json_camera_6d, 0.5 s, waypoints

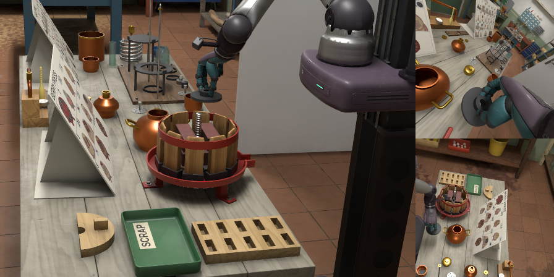R 0 -140 1995, -6 92 40, -46 -38 80, 26, tips 15 26 124, 25 68 126, 6 66 125, -10 43 56, -22 42 51. Base. Camera 799, 6 -92 -39
{"arm": {"position": [0.000, -0.140, 1.995], "rotation": [-0.884, 0.138, -0.446, -0.463, -0.376, 0.803], "gripper": 0.026, "thumb": [0.015, 0.026, 0.124], "index": [0.025, 0.068, 0.126], "middle": [0.006, 0.066, 0.125], "ring": [-0.010, 0.043, 0.056], "little": [-0.022, 0.042, 0.051]}, "base": [0.000, 0.000, 0.000]}

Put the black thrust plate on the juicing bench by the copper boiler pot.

{"arm": {"position": [-0.005, -0.043, 2.052], "rotation": [-0.910, 0.117, -0.398, -0.411, -0.383, 0.827], "gripper": 0.011, "thumb": [0.021, 0.068, 0.104], "index": [0.020, 0.041, 0.115], "middle": [0.006, 0.048, 0.116], "ring": [-0.011, 0.043, 0.056], "little": [-0.022, 0.042, 0.051]}, "base": [0.000, 0.000, 0.000]}
